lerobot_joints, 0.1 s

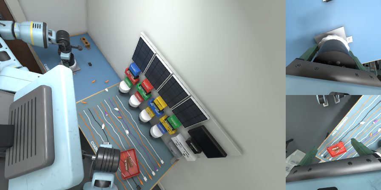R joints 148 21 -86 101 -63 97 -97, 430 -46 249, 0 0 -100, 0 100 0, 110. L joints 109 139 -86 126 -84 80 -9, 143 592 59, 1 0 -100, 8 -100 1, 94. Torso joints 329. Base. Camera 385 -59 940, 29 45 -84, 95 -2 32
{"right_j1.pos": 148.4, "right_j2.pos": 21.0, "right_j3.pos": -86.4, "right_j4.pos": 101.2, "right_j5.pos": -63.4, "right_j6.pos": 97.5, "right_j7.pos": -97.1, "right_grip.pos": 100, "left_j1.pos": 109.4, "left_j2.pos": 138.9, "left_j3.pos": -86.0, "left_j4.pos": 125.5, "left_j5.pos": -84.3, "left_j6.pos": 80.2, "left_j7.pos": -8.8, "left_grip.pos": 85, "t1.pos": 328.7, "forward.pos": 0.0, "left.pos": 0.0, "turn_left.pos": 0.0}

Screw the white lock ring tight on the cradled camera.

{"right_j1.pos": 148.3, "right_j2.pos": 21.1, "right_j3.pos": -86.4, "right_j4.pos": 101.3, "right_j5.pos": -63.4, "right_j6.pos": 97.4, "right_j7.pos": -97.2, "right_grip.pos": 100, "left_j1.pos": 110.6, "left_j2.pos": 138.9, "left_j3.pos": -86.4, "left_j4.pos": 126.4, "left_j5.pos": -86.2, "left_j6.pos": 81.0, "left_j7.pos": -35.2, "left_grip.pos": 75, "t1.pos": 329.7, "forward.pos": 0.0, "left.pos": -0.1, "turn_left.pos": 0.0}
